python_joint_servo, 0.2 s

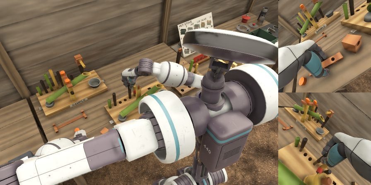R joints 52 21 -58 111 23 -83 40, 604 99 947, 1 0 -100, 90 43 1, 10, tips 21 42 153, 30 71 154, 6 74 154. L joints 49 92 -94 123 -4 -34 97, 375 477 801, 1 -1 -100, -100 -7 0, 46, tips 21 -25 154, 30 -91 155, 6 -91 155. Torso joints 552. Base. Camera -297 423 1985, 60 -26 -76, -39 -92 1
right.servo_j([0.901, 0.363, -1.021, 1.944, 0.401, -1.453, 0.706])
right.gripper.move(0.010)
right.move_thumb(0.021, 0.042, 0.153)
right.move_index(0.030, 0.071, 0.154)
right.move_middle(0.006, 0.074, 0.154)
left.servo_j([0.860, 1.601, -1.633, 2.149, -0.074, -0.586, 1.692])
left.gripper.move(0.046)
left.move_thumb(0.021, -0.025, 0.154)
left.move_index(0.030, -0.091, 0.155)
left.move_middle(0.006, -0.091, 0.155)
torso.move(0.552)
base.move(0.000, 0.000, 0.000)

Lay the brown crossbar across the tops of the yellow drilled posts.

right.servo_j([0.901, 0.363, -1.021, 1.943, 0.401, -1.451, 0.706])
right.gripper.move(0.000)
right.move_thumb(0.021, 0.041, 0.153)
right.move_index(0.030, 0.070, 0.154)
right.move_middle(0.006, 0.073, 0.154)
left.servo_j([0.860, 1.601, -1.633, 2.149, -0.075, -0.586, 1.693])
left.gripper.move(0.035)
left.move_thumb(0.021, -0.032, 0.154)
left.move_index(0.030, -0.085, 0.155)
left.move_middle(0.006, -0.086, 0.155)
